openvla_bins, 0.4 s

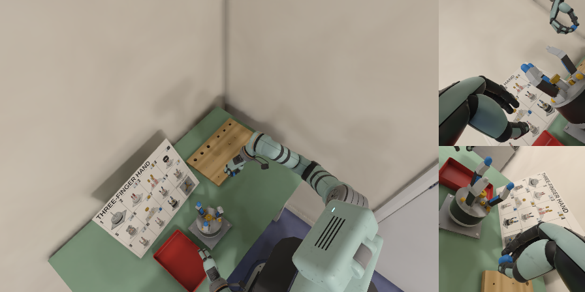R 60 114 1218, -1 52 85, -96 23 -16, 7, tips 13 30 104, 20 50 105, 5 49 105. L -54 407 1081, -35 -12 93, 38 89 26, 24, tips 13 -21 104, 18 -58 105, 4 -58 105. Base. Camera 2086, -1 -53 -85

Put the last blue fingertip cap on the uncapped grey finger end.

101 173 71 128 105 92 0 128 128 128 128 128 128 128 128 128 128 128 128 128 128 128 76 128 128 128 128 128 128 128 128 128 128 128 128
